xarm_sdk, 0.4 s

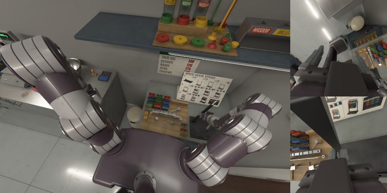R 448 -353 161, 59 15 -79, 4 -99 -15, 16. L 253 422 392, 0 1 -100, 76 -65 0, 94. Base. Camera 8 17 979, 52 13 -85, 24 -97 0
right.set_servo_cartesian([448.0, -353.3, 160.6, -169.3, -36.3, -3.8])
right.set_gripper_position(142)
left.set_servo_cartesian([253.4, 421.6, 391.8, -179.9, -0.5, 49.5])
left.set_gripper_position(850)
base.move(0.0, 0.0, 0.0)

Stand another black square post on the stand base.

right.set_servo_cartesian([443.2, -348.5, 156.2, -173.1, -39.5, -1.5])
right.set_gripper_position(5)
left.set_servo_cartesian([254.0, 421.4, 391.7, -179.8, -0.5, 49.5])
base.move(0.0, -0.1, 0.0)
